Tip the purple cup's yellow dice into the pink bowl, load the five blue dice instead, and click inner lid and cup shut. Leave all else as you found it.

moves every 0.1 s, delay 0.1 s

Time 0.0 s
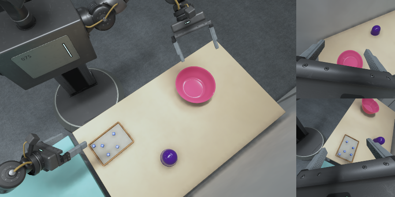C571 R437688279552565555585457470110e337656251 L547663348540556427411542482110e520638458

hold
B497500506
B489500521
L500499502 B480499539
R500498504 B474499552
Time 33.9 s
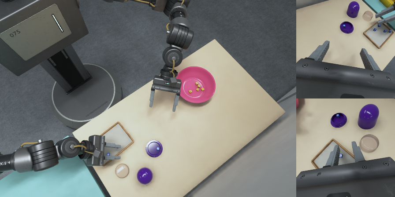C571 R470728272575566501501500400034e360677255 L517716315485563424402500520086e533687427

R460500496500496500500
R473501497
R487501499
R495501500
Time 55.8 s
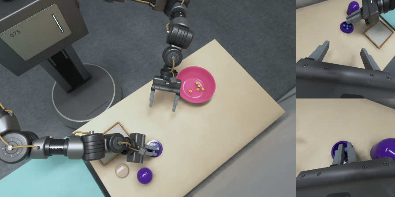C571 R510734272573568493490500401011e397678272 L517716315485563424402500520086e533687427

hold
hold
hold
hold
R500499500
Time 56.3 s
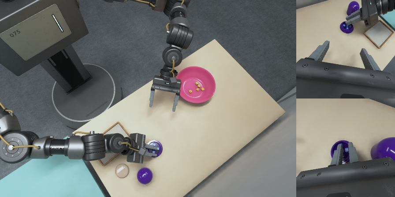C571 R510734273573568493490500400017e397679272 L517716315485563424402501520086e533687427

R499493499
R495486498
R485476493500500499500
R474470489500500498540
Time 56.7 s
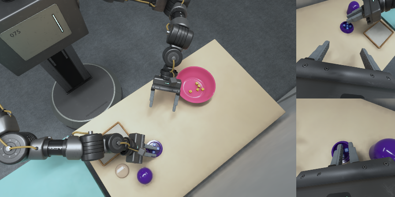C571 R509731272573568493490500401017e396677271 L517716315485563424402500520086e533687427

R467466484500500497540
R463469483500500497540
R460477482500500497540
R458488481500500498528e454494479
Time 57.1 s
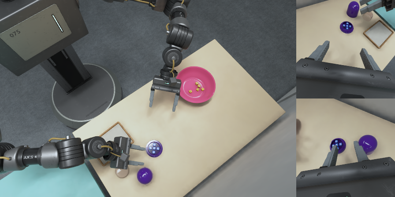C571 R495718266576565492489500401052e383672262 L516716315485563424402500520086e533687427

R458505481500499498500
R460519481500499497500
R462529483
R466529484500500498500
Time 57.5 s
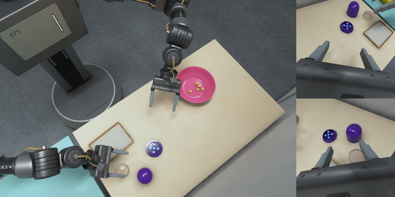C571 R478721258578562492490500400073e364674255 L517716315485563424402500520086e533687427

R475522489500500498500
R483515493500500498500
R492507497
hold
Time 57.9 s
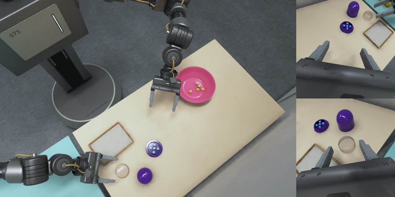C571 R469729254580560492490500400073e352680254 L516716315485563424402501520086e533687427

hold
hold
R506504499500500500494
R513509499
R517514499
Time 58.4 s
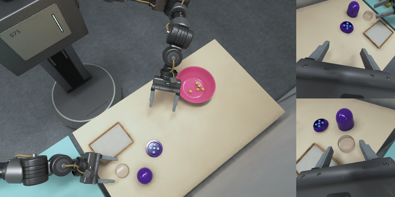C571 R469730254580560492490500400073e352681254 L516716315485563424402501520086e533687427

R516515499
R511514499
R506512500
R503506500
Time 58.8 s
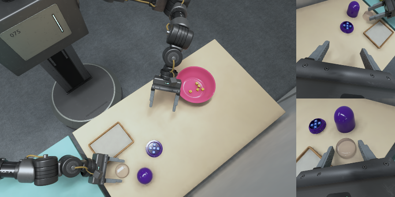C571 R475736254580560492490500400067e358685256 L517716315485563424402500520086e533687427

hold
hold
R500500500500500500460
R500500500500500500460
R500500500500500500460
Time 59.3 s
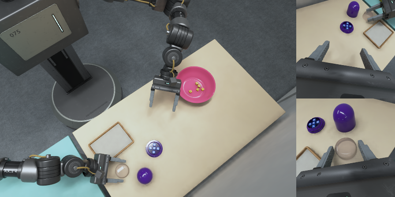C571 R476738253580560492490500400067e359686257 L517716315485563424402501520086e533687427

hold
R499500500500500500490
R499500500500500500490
R500498500500500500490
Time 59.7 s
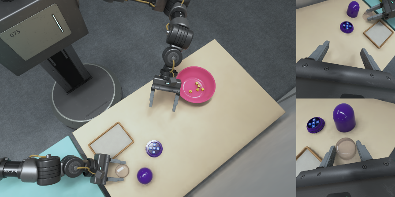C571 R476738254580560492490500400056e359686257 L517716315485563424402500520086e533687427

R501491501500500500490
R505482503
R516474511
R528470520
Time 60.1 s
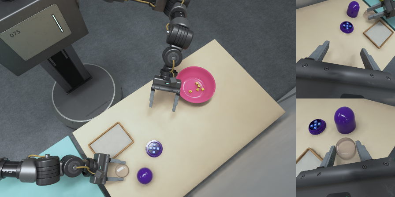C571 R477733254580560492490500400055e361683256 L517716315485563424402501520086e533687427

R538473527
R543480530
R545491531
R544500531
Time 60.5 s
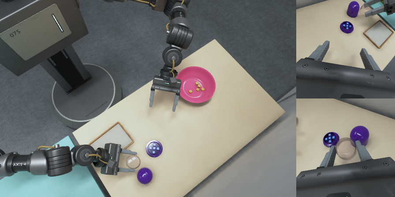C571 R491724264580560493490500400055e373679259 L517716315485563424402501520086e533687427

R540511528
R534518525
R521520515
R510517507
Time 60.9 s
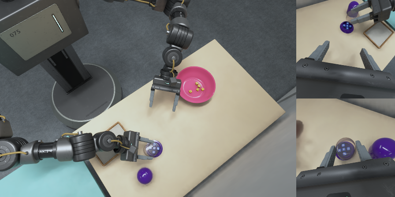C571 R507727275579560492490500400055e390680268 L517716315485563424402501520086e533687427

R502511501
hold
hold
hold
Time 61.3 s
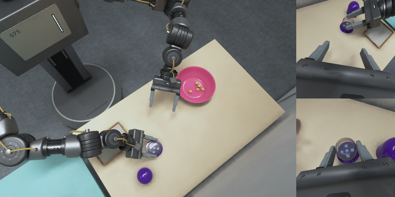C571 R510732277580560492490500400057e393683271 L516716315485563424402501520086e533687427

R500502500
R500505500
R500509500
R500509500
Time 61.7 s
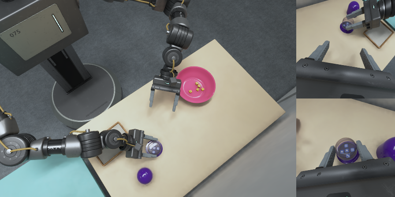C571 R510733277580560492490500400058e393684271 L517716315485563424402501520086e533687427

R500509500
R499510500
R499511500
R499510500
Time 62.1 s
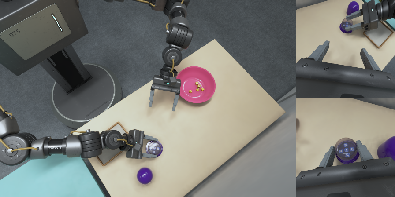C571 R510734277581559492490500400058e393685271 L516715315485563424402501520086e533687427

R499506500
R499501500
R499497500
R500493500
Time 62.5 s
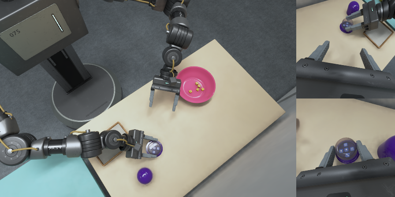C571 R510735277580559492490500400058e393685271 L517716315485563424402501520086e533687427

R500493500
hold
hold
R500499500
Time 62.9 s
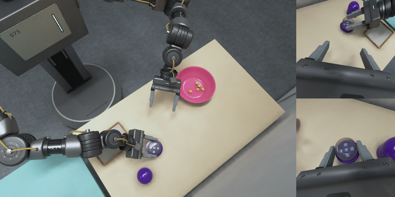C571 R510733277580560492490500400058e393684271 L517716315485563424402501520086e533687427

hold
hold
R500503500
R500506500500500500517
R500506500
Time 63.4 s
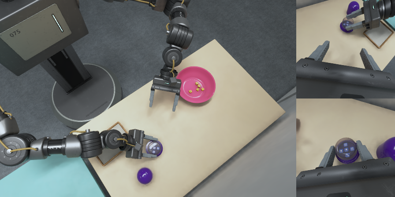C571 R510734277580560492490500400058e393684271 L517716315485563424402501520086e533687427

hold
hold
hold
hold
R499499500
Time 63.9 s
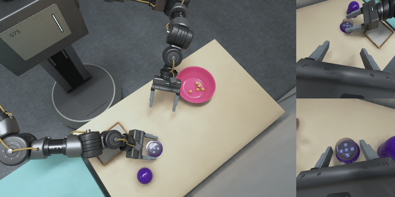C571 R510734277580560492490500400075e393685271 L517716315485563424402501520086e533687427

R496492500
R492483498
R485473489500502500500
R479467478500504500509
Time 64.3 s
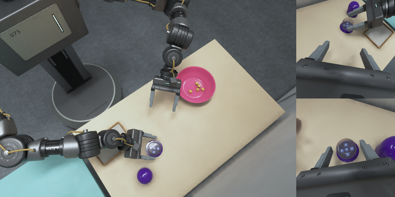C571 R508730276580560492490500400075e392683270 L517716315485563424402500520086e533687427

R475467467500506500500
R473475461500506500500
R473493457500506500500
R474509458500506500500
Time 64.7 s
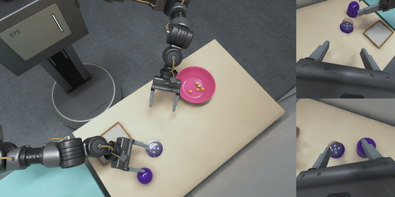C571 R496719261579560485481500402084e380676261 L517716315485563424402500520086e533687427

R479515467500505500500
R486513479500503500500
R494507490
R498503497
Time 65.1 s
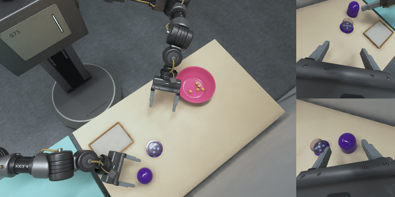C571 R490724251578560481477500403084e374678259 L517716315485563424402501520086e533687427

R500500500
hold
hold
R504504499500501500497
R509510498
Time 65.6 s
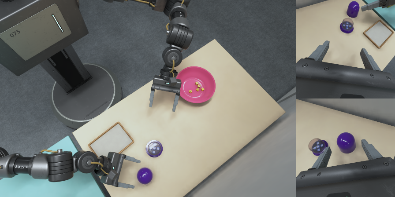C571 R490724250578560481476500403084e373679259 L517716315485563424402501520086e533687427

R517518497
R521522496
R518521497
R512516498
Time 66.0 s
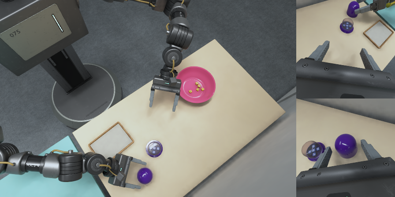C571 R498732249577560481476500403081e381683263 L517716315485563424402500520086e533687427

R507512498
R504510499
R502506500
R501502500
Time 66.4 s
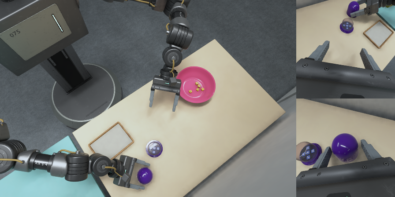C571 R500736248578560481476500403081e384684265 L517716315485563424402501520086e533687427

hold
R499500500499500500460
R499500500500500500460
R500500500500500500460
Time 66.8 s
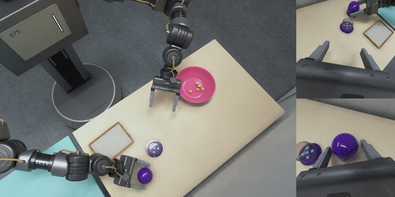C571 R500737248578560480476499403081e384685265 L517716315485563424402501520086e533687427

R500499500500500500460
R500499500500500500490
R500499500500500500490
R500498500500500500490
R500491501
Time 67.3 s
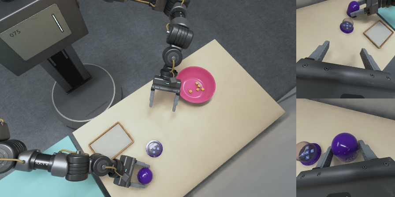C571 R500737248578560480476500403070e384685265 L517716315485563424402500520086e533687427

R501482503
R504470513
R508464525
R514469539
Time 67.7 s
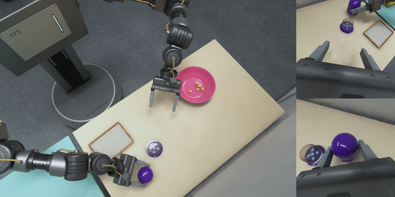C571 R501730250578560480476500403070e384681264 L517716315485563424402501520086e533687427

R516483547
R517494550
R516499545
R511506532
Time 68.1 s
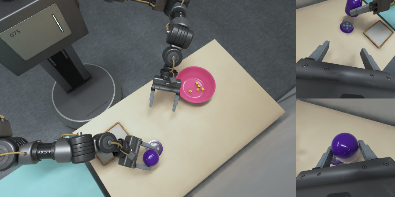C571 R507721267578560480476500403070e391678267 L517716315485563424402500520086e533687427

R505510517
R501508506
hold
hold
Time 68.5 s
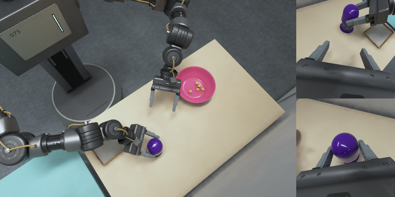C571 R510724277577560480476500403070e395680271 L517716315485563424402500520086e533687427

R500500500
hold
R500502500
R500506499
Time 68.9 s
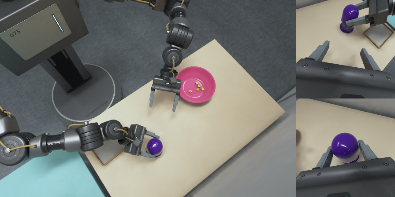C571 R510725276577560480476500403070e395680271 L517716315485563424402500520086e533687427

R501513499
R501519500
R500520500
R500516500
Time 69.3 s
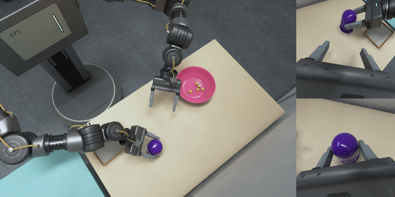C571 R510730276577560480476500403070e395683272 L517716315485563424402500520086e533687427

R499512500
R499511500
R500509500
R500510500
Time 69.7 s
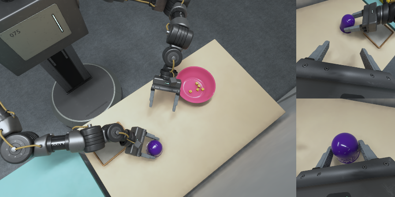C571 R510735276578560480476500403070e395686273 L517716315485563424402501520086e533687427

R499511500
R499511500
R499508500
R499504500
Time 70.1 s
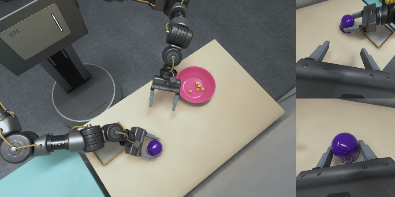C571 R510735276579558480475500403070e394687273 L516716315485563424402501520086e533687427

R499500500
R500495500
R500493500
hold
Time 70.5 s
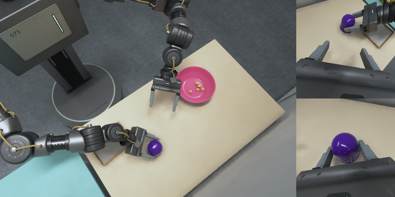C571 R510734276577560480476500403070e395685273 L517716315485563424402500520086e533687427

hold
hold
hold
R499502500
R499505500500500500516
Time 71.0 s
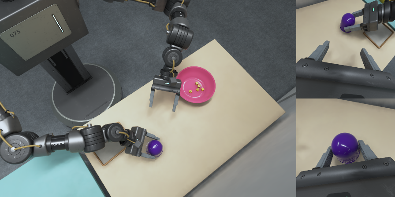C571 R510733276577560480476500403070e395685273 L517716315485563424402500520086e533687427

R499505500
hold
hold
hold
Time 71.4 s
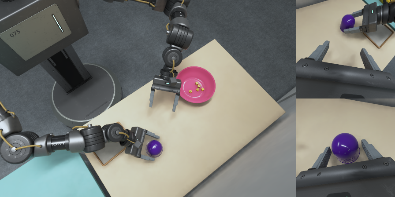C571 R510735276577560481476500403086e395686273 L517716315485563424402500520086e533687427

hold
R500499500
R497494501
R493487502
R486476503
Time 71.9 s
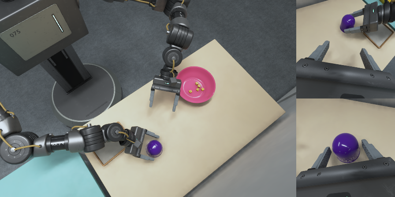C571 R509733277577560480476500403086e395686272 L517716315485563424402500520086e533687427

R478468505e485482484
R472464507
R469463507
R468464508
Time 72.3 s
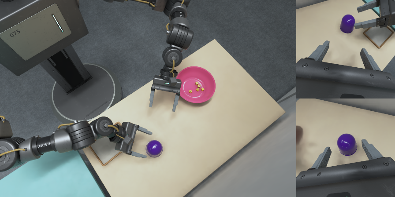C571 R500721279578560480476500403086e389679267 L517716315485563424402500520086e533687427

R470467507
R477474505
R485483504
R493492502
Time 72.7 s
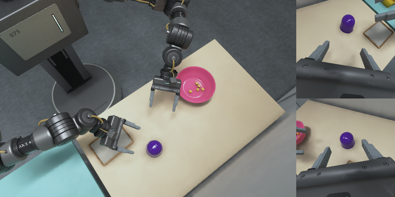C571 R490709281578560480476500403086e382672262 L516716315485563424402501520086e533687427

hold
hold
hold
hold
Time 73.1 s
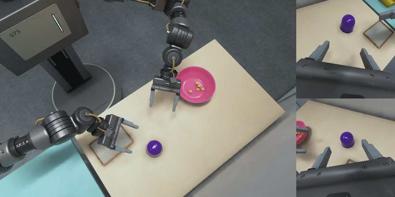C571 R489707282578560480476500403086e382671261 L517716315485563424402500520086e533687427

hold
hold
hold
hold
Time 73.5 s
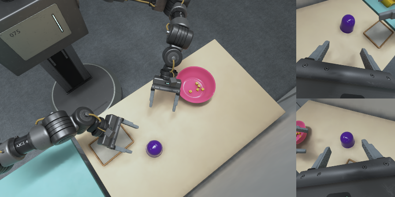C571 R488707282577560480476500403086e382671261 L517716315485563424402501520086e533687427

hold
hold
hold
hold
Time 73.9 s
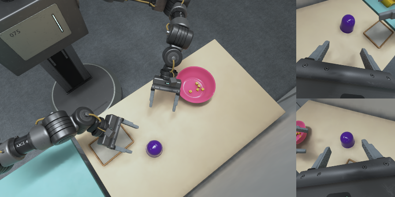C571 R488707282577560480476500403086e382671261 L517716315485563424402501520086e533687427

done
